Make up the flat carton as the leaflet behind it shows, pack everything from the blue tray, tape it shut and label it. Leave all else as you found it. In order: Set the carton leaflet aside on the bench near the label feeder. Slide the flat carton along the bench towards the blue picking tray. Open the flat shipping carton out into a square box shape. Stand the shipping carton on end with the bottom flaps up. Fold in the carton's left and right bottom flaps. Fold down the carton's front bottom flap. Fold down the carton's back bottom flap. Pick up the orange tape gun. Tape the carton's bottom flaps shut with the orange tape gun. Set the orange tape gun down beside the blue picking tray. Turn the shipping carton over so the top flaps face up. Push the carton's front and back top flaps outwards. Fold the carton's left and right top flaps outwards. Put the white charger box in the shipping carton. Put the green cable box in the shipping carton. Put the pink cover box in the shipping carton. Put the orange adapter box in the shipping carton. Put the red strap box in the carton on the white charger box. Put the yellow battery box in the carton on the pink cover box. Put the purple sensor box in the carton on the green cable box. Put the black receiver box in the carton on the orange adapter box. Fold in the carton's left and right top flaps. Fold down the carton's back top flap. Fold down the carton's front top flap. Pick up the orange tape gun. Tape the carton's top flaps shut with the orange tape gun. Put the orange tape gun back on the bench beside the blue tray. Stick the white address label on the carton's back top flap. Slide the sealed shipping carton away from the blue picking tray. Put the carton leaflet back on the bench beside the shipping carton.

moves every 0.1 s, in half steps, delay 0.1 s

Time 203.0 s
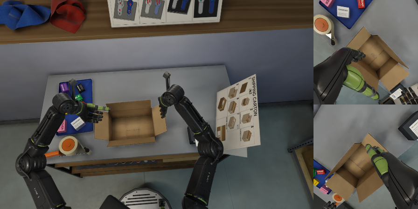C564 R495727360418557497552577538030t555604574i527644597m504654602r482645597l460622585e566722304 L433725347583555502553420473096t515512623i521394624m504394625r488393621l473398604e368716284

R535482491543472478500 L412480434529542522500
R535488489541472476500 L414490435529540520500
R536492485537472475500 L414500437529540520500
R536492481537470473500 L414510435529542520500
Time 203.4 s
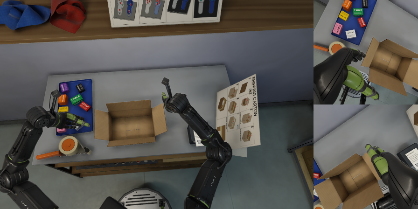C564 R502725358428569501552554566030t555604574i527644597m504654602r482645597l460622585e575721299 L415722334574567493552436444096t515512623i521394624m504394625r488393621l473398604e355717268

R535494477534468471500 L414520433529542522500
R533498473532468469500 L416526433529540522500
R532502471532468469500 L416536433529540520500
R532504469530468469500 L418544435529540520500
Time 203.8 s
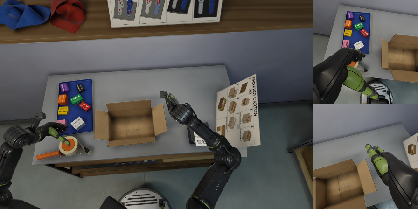C564 R511725353447584507540518590030t555604574i527644597m504654602r482645597l460622585e583721293 L393730318557581488537462415096t515512623i521394624m504394625r488393621l473398604e344719243

R531508465528466468500 L420550437527538520500
R531510463527466466500 L423556438525536521500e500460359
R529512460525466466500 L425564442525534519500e514460373
R526514458523466466500 L427570444527534516500e523468390
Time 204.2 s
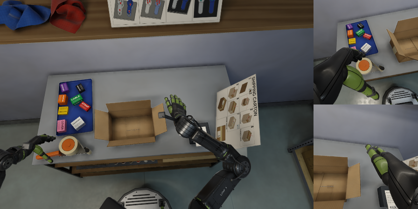C564 R517727347465593514521493598030t555604574i527644597m504654602r482645597l460622585e592722284 L377741307544589491518481403096t515512623i521394624m504394625r488393621l473398604e344711212

R524518454523464466500 L429572443527534518500
R521520451523464466500 L436564448523530517500
R518520445523462466500 L461538469514518510500
R515518449520466469500 L488512490
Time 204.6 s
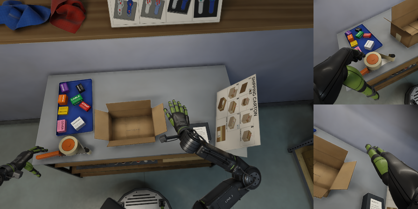C564 R523732337485596524490474596030t555604574i527644597m504654602r482645597l460622585e600722272 L362756296532595498497499400096t515512623i521394624m504394625r488393621l473398604e348708197

R510510470510480482500
R503504492
hold
hold
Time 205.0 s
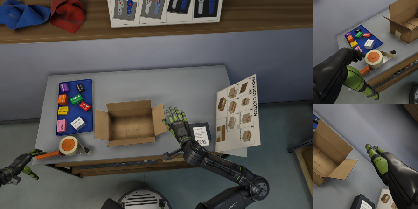C564 R524734332492595530474469592030t555604574i527644597m504654602r482645597l460622585e602722268 L362756295531595499496500400096t515512623i521394624m504394625r488393621l473398604e348708197

hold
hold
R504498499
hold
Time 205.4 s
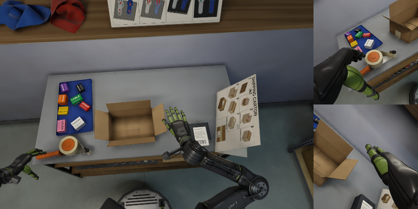C564 R524734332492595529474469592030t555604574i527644597m504654602r482645597l460622585e602722268 L362756295531595499496500400096t515512623i521394624m504394625r488393621l473398604e348708197

hold
hold
B500502497
B499508489
L500498498 B498515477
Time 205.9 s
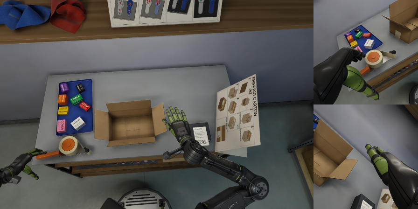C564 R525734331492595529475470592030t555604574i527644597m504654602r482645597l460622585e602722266 L362756296531595499495500400096t515512623i521394624m504394625r488393621l473398604e347708198

B497523465
L492500497500500500500 B496530455
B496536447
B496541439
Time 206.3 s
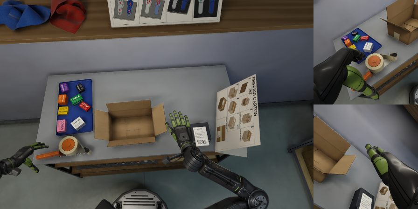C564 R527734323495595530486470594030t555604574i527644597m504654602r482645597l460622585e594722248 L361756307531595495484500401096t515512623i521394624m504394625r488393621l473398604e333708213

L500500500 B496545432
B496548427
B496550424
B496551422
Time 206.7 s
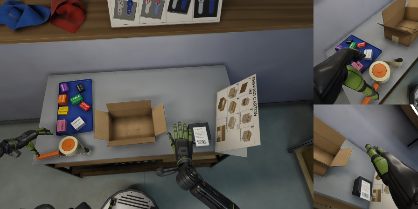C564 R527734306503595531509469595030t555604574i527644597m504654602r482645597l460622585e577722219 L362756330529595488461500408096t515512623i521394624m504394625r488393621l473398604e314708243

B496551422
B496550425
B496547429
B496543434
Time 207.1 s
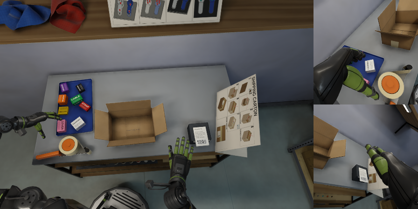C564 R523734290510595529530469590030t555604574i527644597m504654602r482645597l460622585e553722194 L368756351525595481441500420096t515512623i521394624m504394625r488393621l473398604e302708277

B496539441
B497534450
B497527459
B497520469
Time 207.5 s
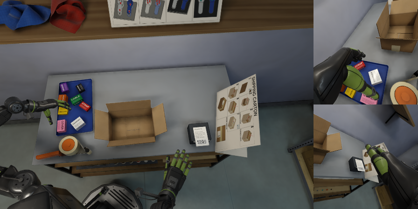C564 R519734280514595527544469584030t555604574i527644597m504654602r482645597l460622585e532722180 L375756365522595478429500430096t515512623i521394624m504394625r488393621l473398604e299708302

B498513480
B499505492
hold
hold
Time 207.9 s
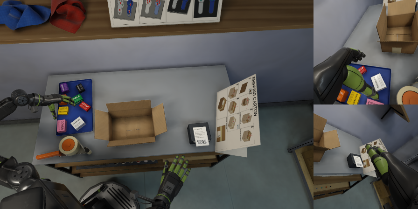C564 R518734278515595527547469583030t555604574i527644597m504654602r482645597l460622585e528722177 L378756367521595477426500433096t515512623i521394624m504394625r488393621l473398604e298708308

hold
hold
hold
hold
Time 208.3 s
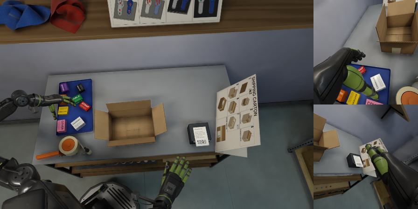C564 R518734278515595527547470583030t555604574i527644597m504654602r482645597l460622585e528722177 L378756367521595477426500433096t515512623i521394624m504394625r488393621l473398604e299708307

hold
hold
L509546495507500505500t500494501i500507501m500505500r500505500l499504502
L517596492512498510500i500510501
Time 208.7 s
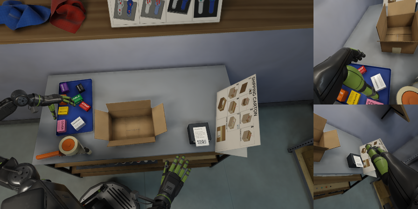C564 R518734278515595527547470583030t555604574i527644597m504654602r482645597l460622585e528722178 L378757368521595478426500432096t515512623i521394624m504394625r488393621l473398604e299708308

L519616489514498512500t500493501i500508501m500505500r500505500
L517608490514498512500t500495501m500505500r500505500
L511564492m500505500r500505500
L505520495
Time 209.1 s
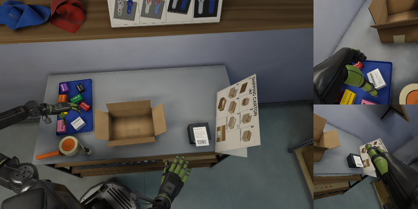C564 R518734278515595526547470583030t555604574i527644597m504654602r482645597l460622585e528722177 L381781366512598486427500432087t515505624i521403625m504401625r488400622l473405607e301707313

hold
hold
Lt500498500i500503500m500502500
Lt500500499i499500500m500501500
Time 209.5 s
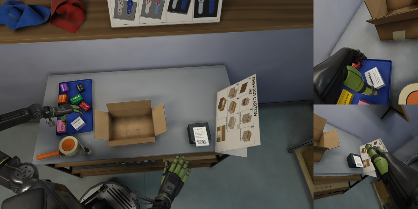C564 R518734278515595527547470583030t555604574i527644597m504654602r482645597l460622585e528722177 L381782366512598487427500432082t515502625i521405625m504404625r488403622l473405607e301707313

Lm500499500
L500496500i500499500m500499500
hold
hold
hold
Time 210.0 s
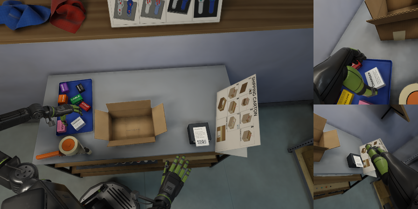C564 R518734278515595526547470583030t555604574i527644597m504654602r482645597l460622585e528722177 L381782366512598487427500432084t515503624i521404625m504403625r488403622l473405607e301707313

L500530498t500498500i500501500m500502500r500502500l500499499
L500562498
L502574500500500502500m500501500
L502570500
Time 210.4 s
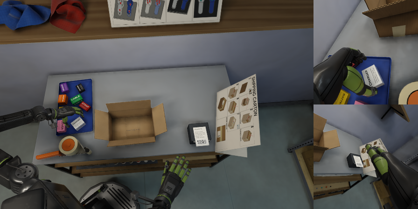C564 R518734278515595527547470583030t555604574i527644597m504654602r482645597l460622585e528722177 L382792366512598487427500432081t516501624i521405625m504405625r488404621l473407608e304709318

L500560498
L500544498
L500524498
hold
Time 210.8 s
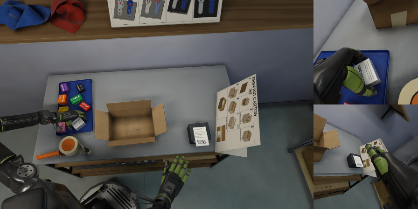C564 R518734278515595526547470583030t555604574i527644597m504654602r482645597l460622585e528722177 L382803366511599487427500432081t515501624i521405625m504405625r488404621l473407608e306712322

hold
hold
Lt500493500i500506500m500505500r500505500l499506501
hold
Lt500493500i500506500m500505500r500505500l499505501
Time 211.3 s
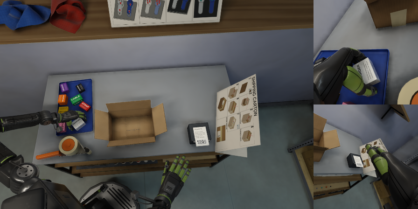C564 R518734278515595526547470583030t555604574i527644597m504654602r482645597l460622585e528722177 L382803366511599487427500432073t516497624i521409625m504408625r488408621l473414610e306712322

Lt499493500i500506500m500505500r500505500l499500499
Lt499494500i500506500m500505500r500505500l499498499
Lt500494500i500506500m500505500r500505500l499497498
Lt500500501i500501500m500505500r500505500l499497498
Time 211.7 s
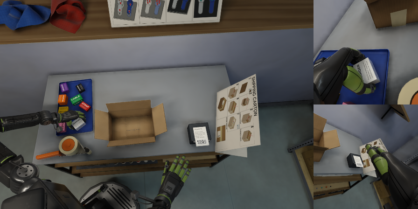C564 R518734278515595526547470583030t555604574i527644597m504654602r482645597l460622585e528722177 L382803366511599487427500432063t515492624i521414625m504413625r488413621l473418611e306712322

Lt500495500i500502500m500501500r500505500l499499498
Lt500488500i500505500r500501500
Lt501481499i500508500m500501500
Lm500502500r500501500
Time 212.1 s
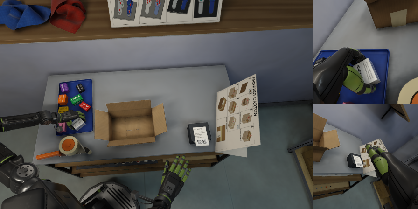C564 R518734278515595526547470583030t555604574i527644597m504654602r482645597l460622585e528722177 L382803366511599487427500432062t515492624i521414625m504414625r488414622l472418610e306712322

Lt500484499i500509500m500504500
Ll500501500
hold
hold
L500456498
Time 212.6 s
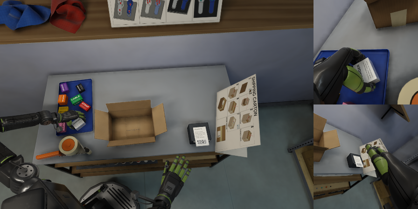C564 R518734278515595526547470583030t555604574i527644597m504654602r482645597l460622585e528722177 L382803366511599487427500432061t515490625i521414625m504414626r488414622l472418609e306712322

L504412497500502500500e477482463
L521392493502506500500
L543392490500508498500
L559392488500510500500
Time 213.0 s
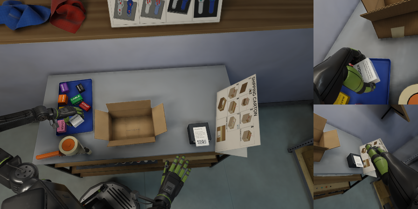C564 R518734278515595527547469583030t555604574i527644597m504654602r482645597l460622585e528722178 L386782365511599487425500434061t515490625i521414625m504414626r488414622l472418609e303709316

L567394488500514500500
L571394488500514500500
L575396487498514500500
L579402485500516500500
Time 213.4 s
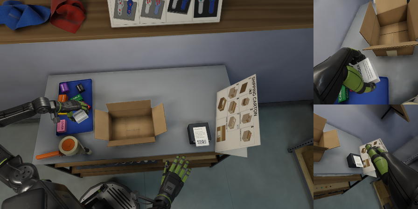C564 R518734278515595526547470583030t555604574i527644597m504654602r482645597l460622585e528722178 L404757362509599486418500443061t515490625i521414625m504414626r488414622l472418609e308713324

L585408484500516500500
L592416483500518500500t499485498m500504499
L601426484500520500500e601518583
L607442483500520500500e614506575
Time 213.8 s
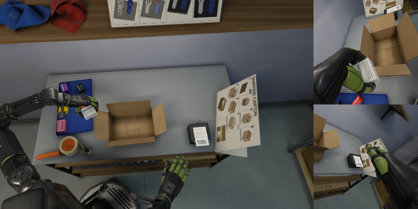C564 R518734278515595526547470583030t555604574i527644597m504654602r482645597l460622585e528722178 L422741360508599485411500454061t515490624i521414625m504414625r488414622l472418609e326719342

L612456480500520500500
L616478477500522500500
L618494477502524498500
L614520478500522498500
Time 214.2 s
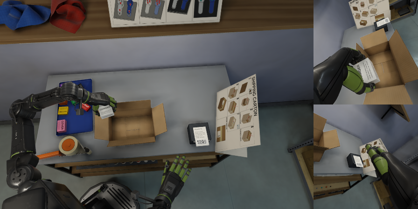C564 R519734278515595526547470583030t555604574i527644597m504654602r482645597l460622585e528722177 L447736356505598483405500469061t514490624i521414625m504414625r488414622l472418609e353720353

L608540481500520500500
L602560481502520500500
L594576483502518498500e579530499
L583588484500514498500e568532494
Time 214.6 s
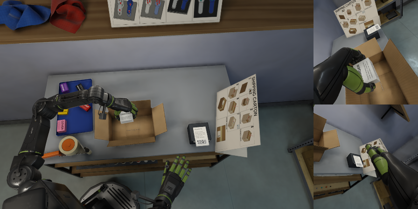C564 R519734278515595526547470583030t555604574i527644597m504654602r482645597l460622585e528722177 L470749352502599483401499484061t514490624i521414625m504414625r488414622l472418609e374726355

L567594486500512498500
L545606488502508498500
L524616486
L510620488
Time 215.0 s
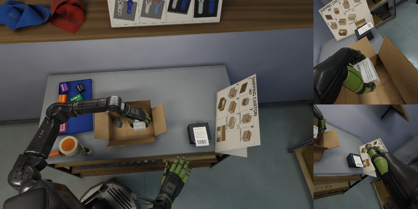C564 R519734278515595527547470583030t555604574i527644597m504654602r482645597l460622585e528722177 L482775348501599483400499490061t514490624i521414625m504414625r488414622l472418609e382736352

L505614491500500498500
L501602496
L498590498e500536486
L496572501
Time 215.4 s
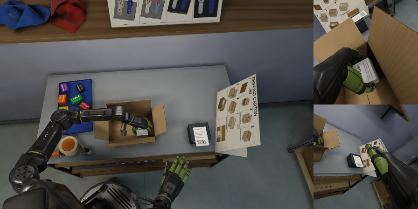C564 R519734278515595527547470583030t555604574i527644597m504654602r482645597l460622585e528722177 L483797347501598483400500491061t514490624i521414625m504414625r488414622l472418609e382746349

L496552501
L498526498
L498506498
hold
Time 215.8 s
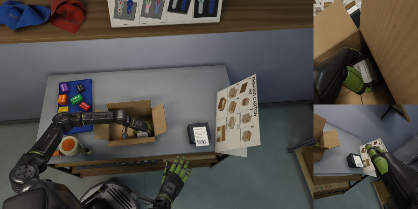C564 R519734278515595527547470583030t555604574i527644597m504654602r482645597l460622585e528722177 L483802347502599483400500490061t514490624i521414625m504414625r488414622l472418609e383749348

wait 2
Lt501485499i499509500
Lt501493500i500505500m500502500r500501500
Lt499500500i501500500m500501500r500500501
Lt500502500i500498500m500498500r500498500l500498500
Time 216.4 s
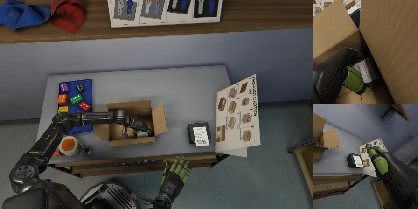C564 R519734278515595527547470583030t555604574i527644597m504654602r482645597l460622585e528722177 L483802347502599483400500490063t514492624i521414625m504414625r488413622l472418609e383749348

Lt500504500i500496500m500495500r500495500l500495500
Lt500511500i500489500m500489500r500490499l500489498
Lt500515500i500489500m500487500r500489500l501487497
Lt500511500i500491500m500492500
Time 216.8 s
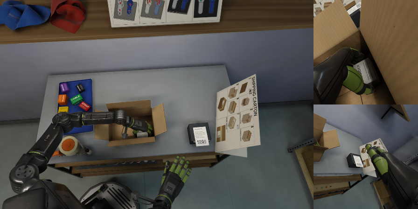C564 R519734278515595527547470583030t555604574i527644597m504654602r482645597l460622585e528722177 L483802347502599483400500490083t514502625i521404626m504404626r488404622l472407608e383749348

Lt501504500r500496500
Ll500497499
hold
L498478500
L498440500
